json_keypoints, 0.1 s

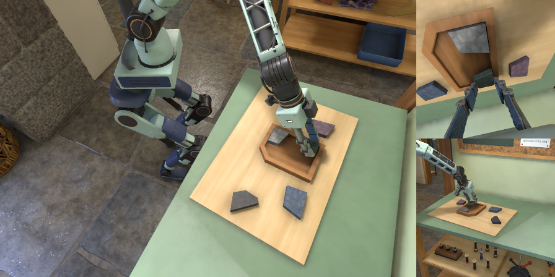R 563 -368 66, 47 -21 -86, 42 91 0, 46. Base. Camera 323 -768 731, -10 53 -85, 100 6 -7
{"arm": {"points": [506.9, -341.9, 169.0, 549.3, -397.4, 66.1, 577.1, -337.8, 66.4]}, "base": [0.0, 0.0, 0.000]}

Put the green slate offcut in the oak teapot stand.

{"arm": {"points": [508.1, -341.5, 165.0, 553.7, -390.6, 62.1, 575.5, -343.7, 62.4]}, "base": [-0.2, -0.1, 0.000]}
